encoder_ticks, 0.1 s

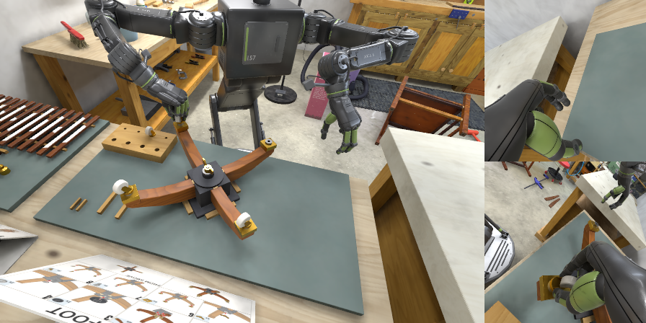R joints 72 108 -77 126 128 -63 -67, 267 -342 930, 2 5 -100, 27 96 6, 7, tips 16 31 124, 16 61 126, 7 45 63, -10 43 56, -22 42 51. L joints 96 32 -95 111 57 -90 95, 501 101 943, 0 0 -100, -97 -26 0, 56, tips 15 -12 125, 24 -82 125, 7 -83 125, -10 -40 66, -21 -39 59. Torso joints 368. Base. Camera 922 -345 1385, -65 24 -72, 28 96 7
2870,3278,1166,3478,3509,1331,1281,7,16,31,124,16,61,126,7,45,63,-10,43,56,-22,42,51,3141,2414,970,3311,2701,1029,3124,56,15,-12,125,24,-82,125,7,-83,125,-10,-40,66,-21,-39,59,368,0,0,2048

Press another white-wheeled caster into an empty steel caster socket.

2873,3280,1175,3477,3514,1321,1285,0,17,51,117,19,41,118,7,45,63,-10,43,56,-21,41,51,3142,2414,970,3311,2701,1029,3124,56,15,-12,125,24,-83,125,7,-83,125,-10,-40,66,-22,-39,59,368,0,0,2048
